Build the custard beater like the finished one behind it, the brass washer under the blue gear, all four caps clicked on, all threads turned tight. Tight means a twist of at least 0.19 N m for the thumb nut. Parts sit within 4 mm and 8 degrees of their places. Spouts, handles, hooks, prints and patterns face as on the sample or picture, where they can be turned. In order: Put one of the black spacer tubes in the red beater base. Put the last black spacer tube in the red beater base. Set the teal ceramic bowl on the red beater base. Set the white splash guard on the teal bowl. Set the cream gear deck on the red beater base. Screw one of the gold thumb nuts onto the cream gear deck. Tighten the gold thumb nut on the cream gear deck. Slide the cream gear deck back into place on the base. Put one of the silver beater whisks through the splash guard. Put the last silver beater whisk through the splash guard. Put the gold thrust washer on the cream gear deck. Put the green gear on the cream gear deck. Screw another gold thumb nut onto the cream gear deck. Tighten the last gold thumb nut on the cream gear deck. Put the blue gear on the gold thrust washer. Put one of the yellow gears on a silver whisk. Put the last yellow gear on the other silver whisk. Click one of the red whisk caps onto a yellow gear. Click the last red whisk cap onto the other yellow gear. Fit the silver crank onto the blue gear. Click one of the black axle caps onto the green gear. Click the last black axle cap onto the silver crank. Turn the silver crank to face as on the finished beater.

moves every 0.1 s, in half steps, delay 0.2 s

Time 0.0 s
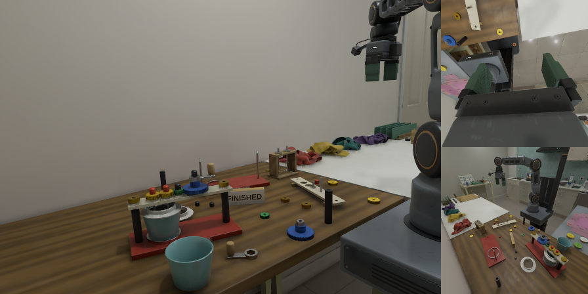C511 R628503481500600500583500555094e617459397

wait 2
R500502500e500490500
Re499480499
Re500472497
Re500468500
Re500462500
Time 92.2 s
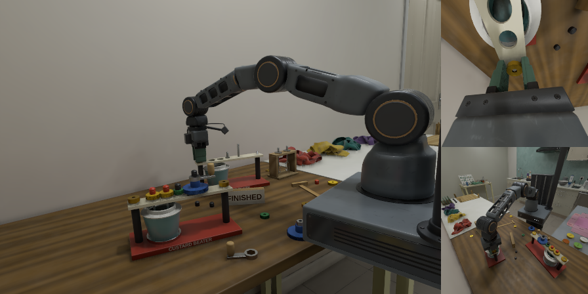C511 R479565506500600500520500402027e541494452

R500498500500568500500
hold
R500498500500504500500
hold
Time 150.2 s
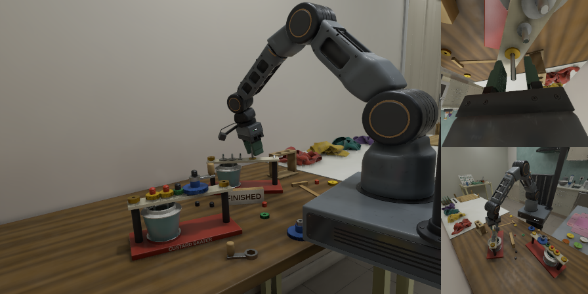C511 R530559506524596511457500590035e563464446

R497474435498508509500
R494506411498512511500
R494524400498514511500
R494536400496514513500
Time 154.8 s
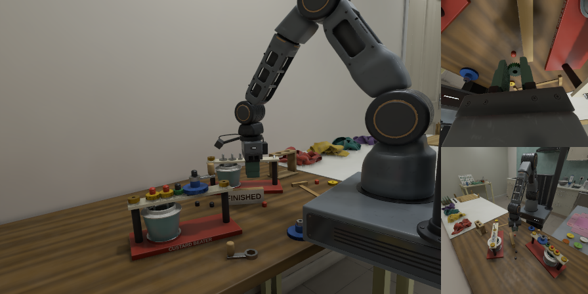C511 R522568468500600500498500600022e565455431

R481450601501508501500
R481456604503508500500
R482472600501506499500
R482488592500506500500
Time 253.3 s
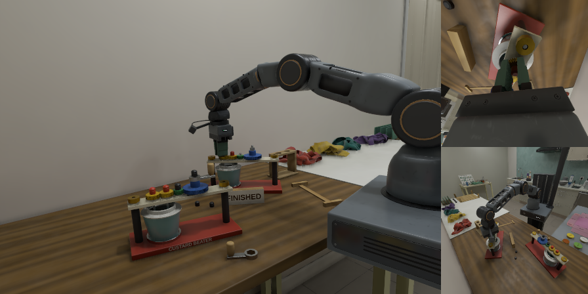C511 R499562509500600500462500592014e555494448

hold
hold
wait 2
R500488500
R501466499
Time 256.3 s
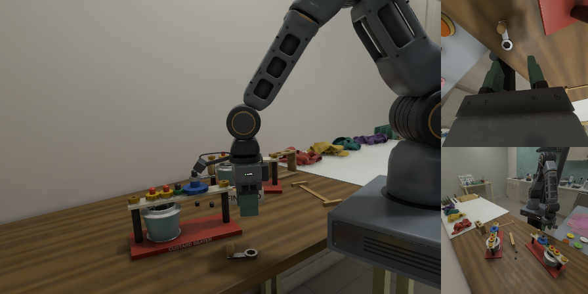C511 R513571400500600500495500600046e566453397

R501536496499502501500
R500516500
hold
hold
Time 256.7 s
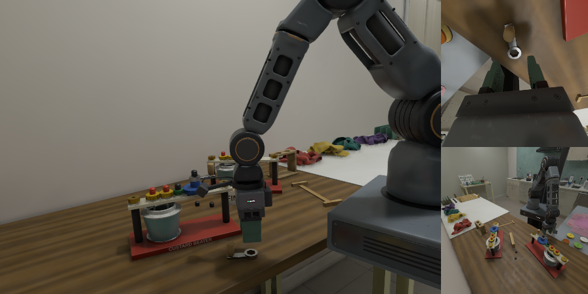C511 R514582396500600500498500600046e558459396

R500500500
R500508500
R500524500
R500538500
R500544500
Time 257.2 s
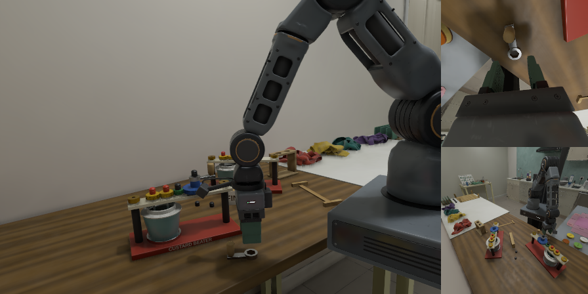C511 R514583396500600500498500600046e557460396

R500542500
R500534500
R500522500
R500510500
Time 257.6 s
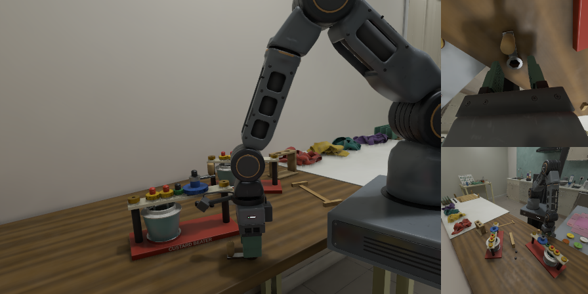C511 R514591396500600500498500600046e551465396

hold
hold
R500498500500500500471
hold
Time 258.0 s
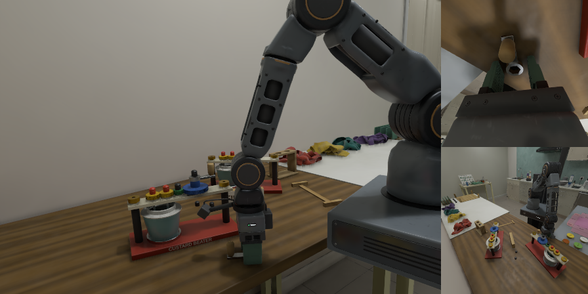C511 R514594396500600500498500600046e549467396

hold
hold
hold
hold
hold
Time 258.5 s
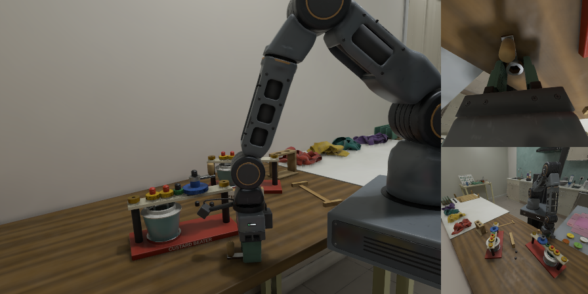C511 R514594396500600500498500600030e549467396

hold
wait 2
R501480501500508500500
R500458503500518500500
R502446504500528500500
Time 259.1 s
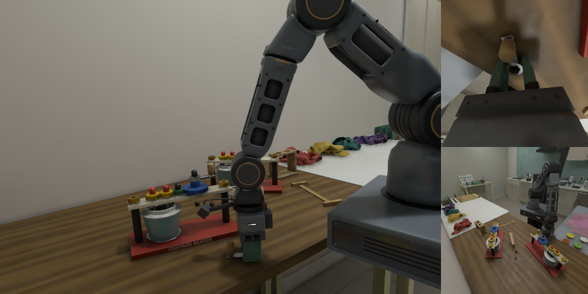C511 R514594396500600500498500600028e549467396

R502444507500536500500
R501444511500540500500
R502444515500540500500
R502446518501538499500
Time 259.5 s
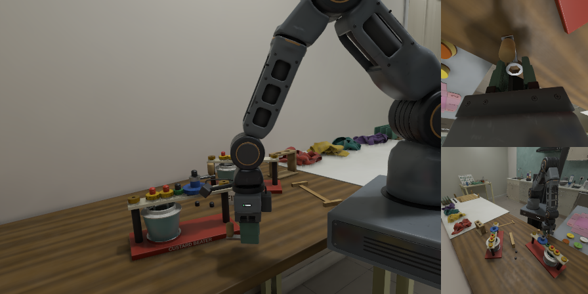C511 R514583397500600500520500598028e556460396

R504448522501538499500
R503450527500538500500
R504452531500538500500
R505454534500540500500
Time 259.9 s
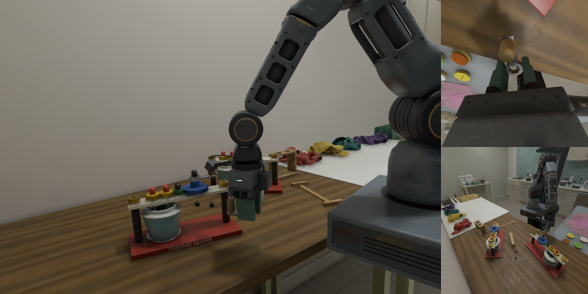C511 R514571401500600500547500588028e565454397

R506458535500540500500
R506460541500538500500
R505462542500538500500
R505464545500538500500
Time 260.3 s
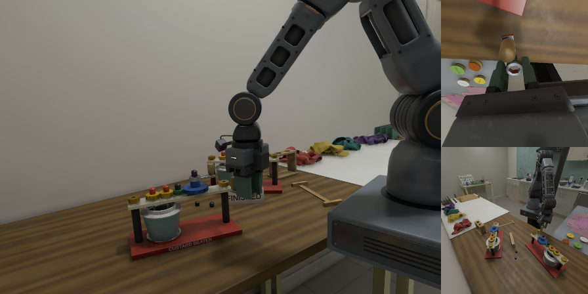C511 R515562409500600500570500571028e572451399

R507468546500538500500
R508470548500540500500
R507472549501540499500
R507474549501538499500
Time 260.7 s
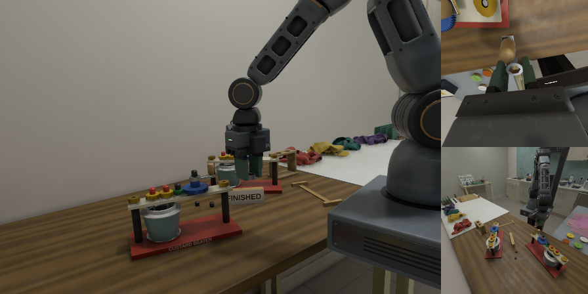C511 R516555418500600499587500549028e577449402

R507476552500538500500
R508478553500538500500
R508478553500540500500
R507482552501538499500
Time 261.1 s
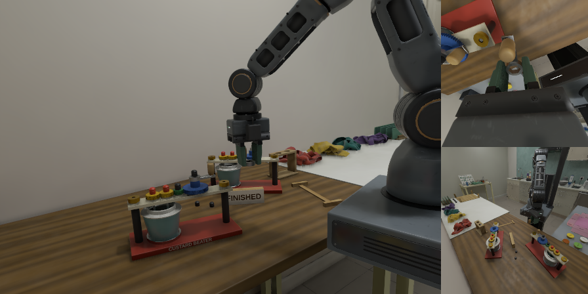C511 R518549429500600499598500522028e580448404

R507484555501538499500
R507486555500538500500
R507486555501540501500
R509488556501540501500
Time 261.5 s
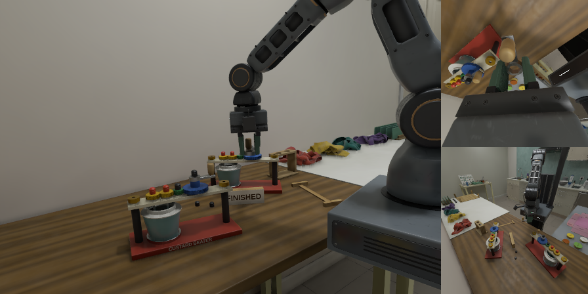C511 R519545440501600500600499493028e581448407

R509490556500538500500
R509490556500538500500
R509492556501538499500
R509494556501538499500
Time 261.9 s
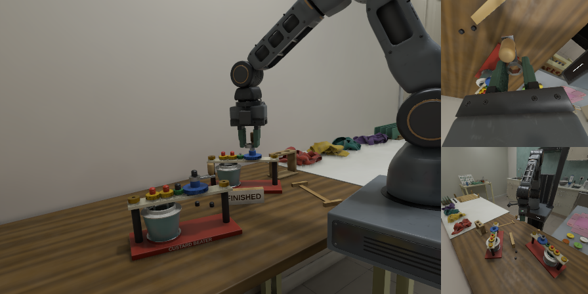C511 R520543452500600499594500465028e581449411

R507496558500538500500
R506496556501538501500
R509498556500540500500
R509498556500540500500
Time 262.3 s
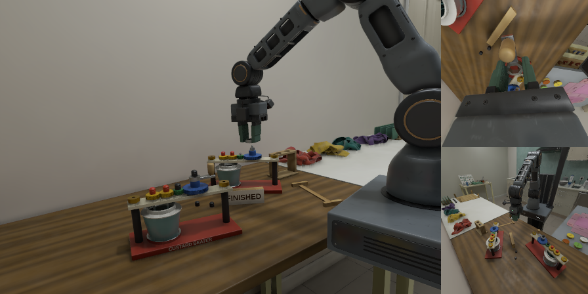C511 R522542464500600499580500441028e579451416

R509500556500538500500
R509502556501538499500
R509504556501538499500
R509506556501538501500
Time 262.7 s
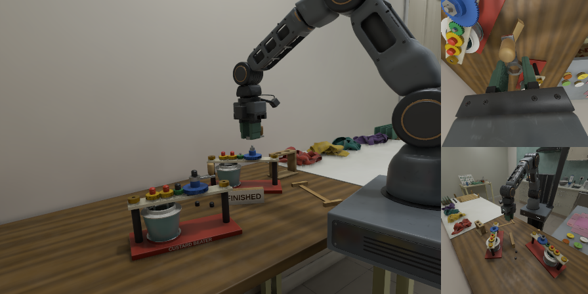C511 R523542476500600499560499420028e578453422

R509506556501538501500
R507508555500540500500
R509512556500540500500
R507514555500538500500
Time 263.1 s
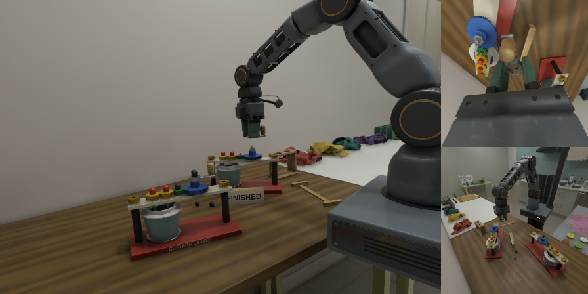C511 R525543488500600500535500406028e576457429

R508516553500538500500
R507524552501538499500
R507530546501538499500
R504534531501532501500
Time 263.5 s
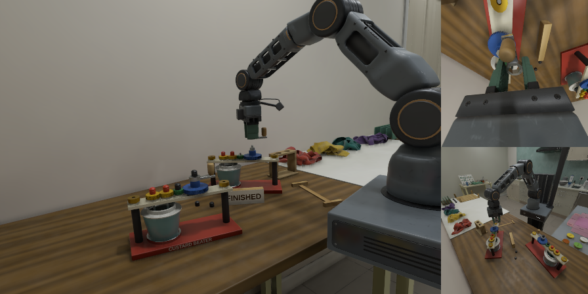C511 R526546500500600499507499400028e574463436

R504536517501522501500
R500522506500510500500
R499508501500504500500
hold
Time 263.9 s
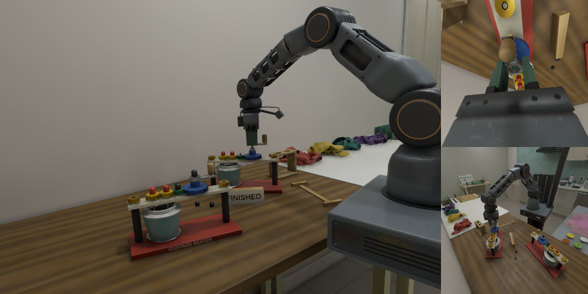C511 R527553505500600500487500401028e572469442

hold
R500500500500500497500
R499502501498498487500
R497504500496496475500
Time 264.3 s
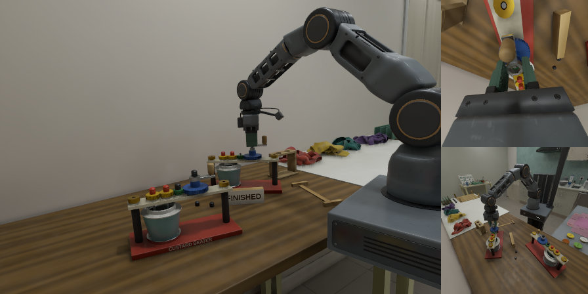C511 R527554506500600500486500401028e572469442

R496506499496496475500
R497506500498498485500
R503504500
R507504498500500503500
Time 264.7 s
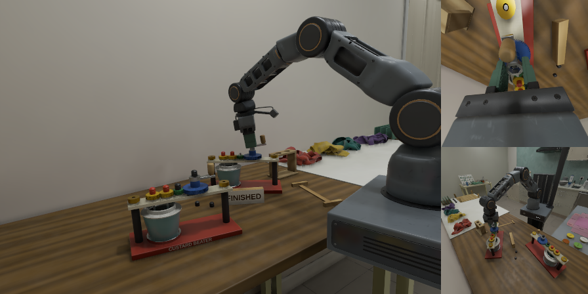C511 R526555505515599498488499401028e568473444

R507504498502500510500
R506504500504500517500
R501506501504500520500
R503508500502500515500
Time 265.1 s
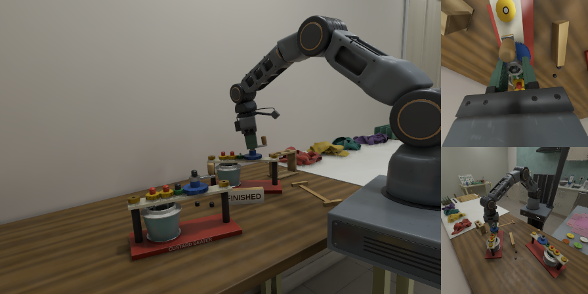C511 R527556505511599499488500401028e568473444

R503508500501500511500
hold
hold
R500502500502500510500
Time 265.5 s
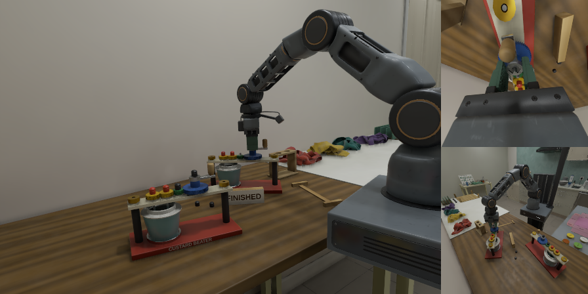C511 R527557505500600500488500401028e572470443

R500500500504500520500
R500498500504500520500
R500500500502500513500
R501502499500500506500
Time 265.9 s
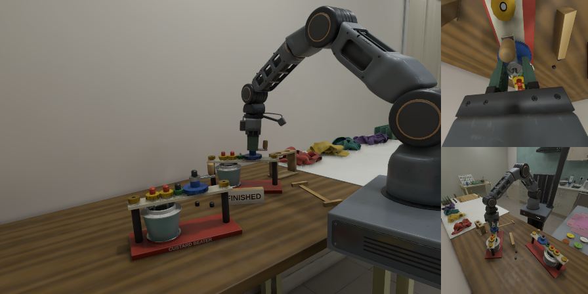C511 R527557505491600502488500401028e573468442

hold
hold
R503500500500500500510
R503500500500500500509
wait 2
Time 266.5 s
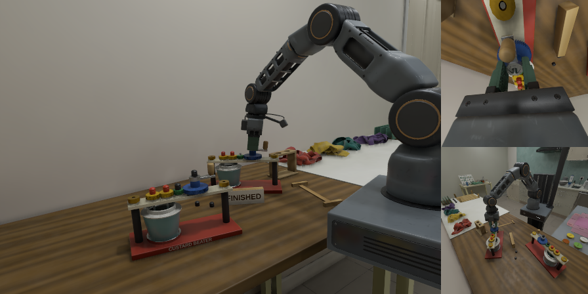C511 R527557505487599502488501401028e575467442

R500500500
hold
hold
hold
R500476500
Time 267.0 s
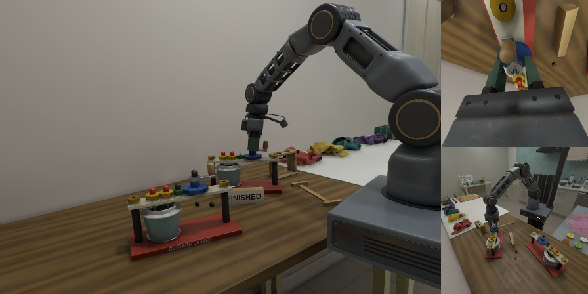C511 R528557505487599502488501401037e575467442

R499452499500500500493
R490438493
R477448484499500499500
R450480469498500496500
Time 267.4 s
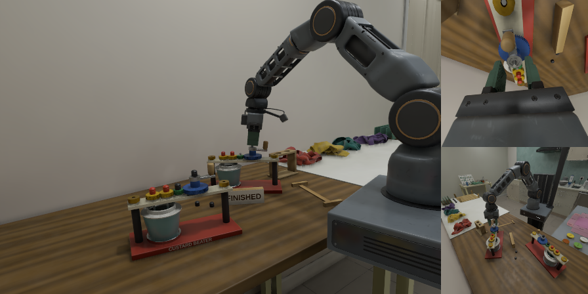C511 R527551505487599502488501401037e576465440

R427512453498500493500
R415538445498500493500
R415548445498500493500
R420556449500500494500
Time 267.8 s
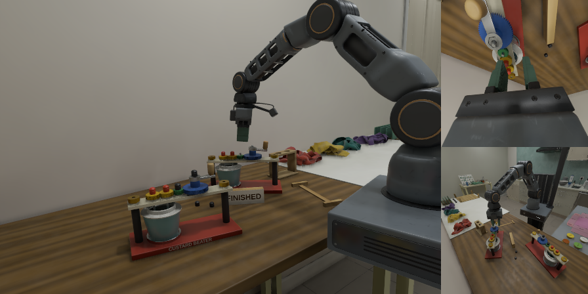C511 R516548498490600501488500401030e572465437

R420560449500502494500
R422564449498502496500
R425564451498500496500
R428570454498500496500
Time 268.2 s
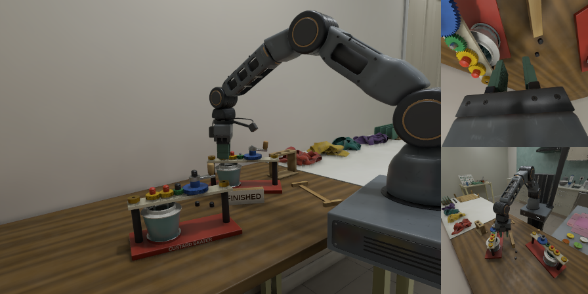C511 R499560486495600501487500401030e560472436

R431574454500500494500
R441576460
R450572469500500497500
R469562480
